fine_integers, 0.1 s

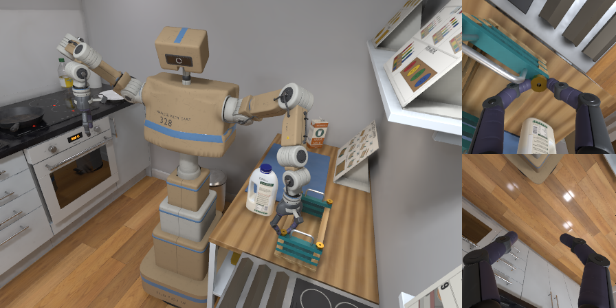R 294 -311 332, 1 0 -100, 80 61 0, 62, tips 0 -40 146, 0 39 147. L 339 551 128, 0 0 -100, 55 -84 0, 19, tips 0 18 145, 0 -17 146. Base. Camera 1076 544 837, -83 -24 -50, -32 94 7
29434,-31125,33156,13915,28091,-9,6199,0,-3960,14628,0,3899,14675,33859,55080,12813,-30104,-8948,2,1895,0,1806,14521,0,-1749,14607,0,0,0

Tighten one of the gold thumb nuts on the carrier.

29433,-31148,33146,13914,28085,-1,6203,0,-3954,14631,0,3866,14672,33864,55001,12924,-30191,-8724,8,439,0,855,14177,0,-173,13960,4,-4,-2
